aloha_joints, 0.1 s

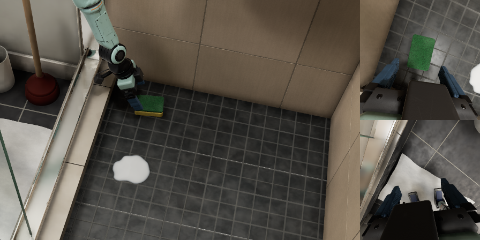R joints -39 67 -27 102 1 10 25, 298 0 313, 0 0 -100, 0 -100 0, 94. L joints 71 75 18 67 27 -6 -49, 160 637 174, 21 31 -93, 83 -56 0, 94. Torso joints 17. Camera 1151 -13 1766, -43 37 -82, 55 83 8
[1.244, 1.303, 0.310, 1.165, 0.480, -0.109, -0.849, 1.00, -0.680, 1.162, -0.464, 1.784, 0.016, 0.177, 0.436, 1.00, 0.017]

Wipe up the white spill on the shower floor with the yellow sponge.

[1.138, 1.433, 0.158, 0.896, 0.564, 0.025, -0.788, 1.00, -0.679, 1.162, -0.464, 1.784, 0.016, 0.177, 0.436, 1.00, 0.017]
